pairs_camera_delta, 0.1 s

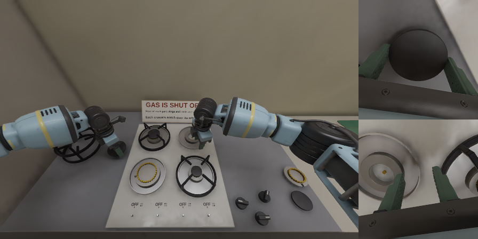R 95 110 589, 0 68 73, 26 70 -66, 45. L -311 141 606, 0 72 69, 68 51 -53, 86. Base. Head 0 44. Camera 554, 0 -72 -69

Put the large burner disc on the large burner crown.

R: position x=+39 y=-16 z=-33 rotation rx=-0.6 ry=-4.5 rz=-5.0 grip=+33 | L: position x=+28 y=-1 z=-29 grip=-14 | base forward=+0 left=+0 turn_left=+0.0
